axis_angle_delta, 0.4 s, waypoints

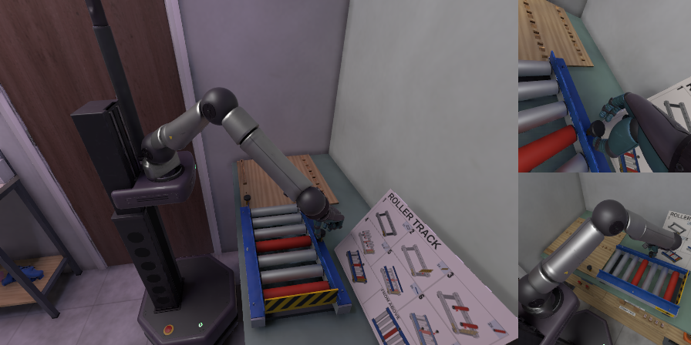R 601 -271 114, 1 -1 -100, 81 58 0, 37, tips 15 20 125, 24 72 125, 6 72 126, -10 40 66, -22 39 59. Base. Camera 325 -833 745, 9 83 -55, 99 -13 -3

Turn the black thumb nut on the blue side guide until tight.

position: -0.3 0.2 -0.5; rotation: 0.02 0.03 1.00 35.1; gripper: 2.1; thumb: 0.1 0.9 -0.2; index: 0.0 -1.2 0.0; middle: 0.0 -1.1 -0.1; ring: 0.0 0.0 0.0; little: 0.0 0.0 -0.1
base: 0.0 0.0 0.0
